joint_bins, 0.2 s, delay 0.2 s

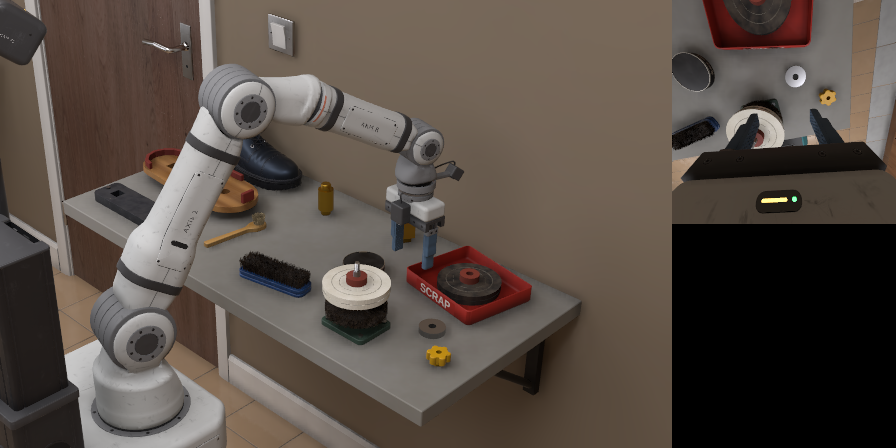R joints 15 24 94 0 62 -8, 582 -139 171, 0 0 -100, -13 -99 0, 73. Torso joints 418. Base. Camera -727 -1241 1169, 62 62 -48, 71 -71 1

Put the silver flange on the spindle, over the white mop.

130 141 131 128 112 126 170 128 128 128 128
